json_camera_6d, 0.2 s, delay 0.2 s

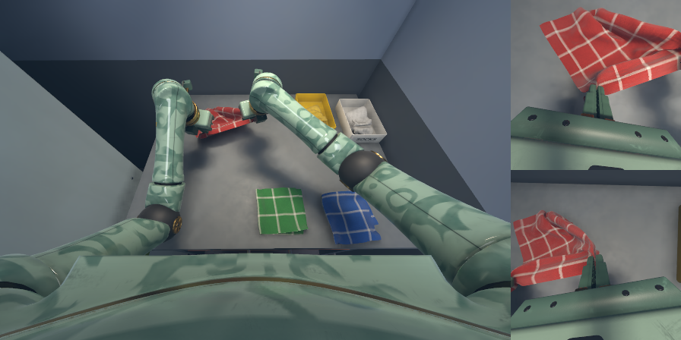R -9 -203 632, -17 -5 98, 94 -30 15, 3. L -180 -145 606, 7 9 99, 98 17 -8, 2. Base. Head 0 60. Camera 1345, 0 -50 -87
{"right": {"position": [-0.009, -0.203, 0.632], "rotation": [-0.288, -0.952, -0.101, 0.942, -0.301, 0.149], "gripper": 0.003}, "left": {"position": [-0.180, -0.145, 0.606], "rotation": [0.177, -0.981, 0.081, 0.982, 0.170, -0.084], "gripper": 0.002}, "base": [0.000, 0.000, 0.000], "head": [-0.001, 1.049]}

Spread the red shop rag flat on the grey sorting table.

{"right": {"position": [0.023, -0.243, 0.583], "rotation": [-0.255, -0.951, -0.178, 0.952, -0.278, 0.125], "gripper": 0.000}, "left": {"position": [-0.155, -0.210, 0.564], "rotation": [0.182, -0.980, -0.074, 0.977, 0.189, -0.095], "gripper": 0.002}, "base": [0.000, 0.000, 0.000], "head": [-0.001, 1.049]}
